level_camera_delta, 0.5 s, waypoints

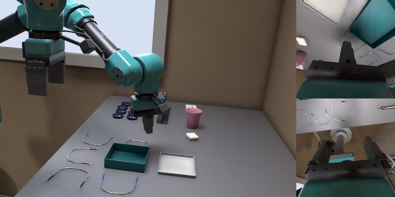R -218 183 649, 0 100 0, -8 0 -100, 94. L 23 359 839, 10 99 2, -96 10 -26, 0. Camera 443, 2 30 95, 100 -6 0

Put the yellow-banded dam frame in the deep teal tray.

L504507501500520505524
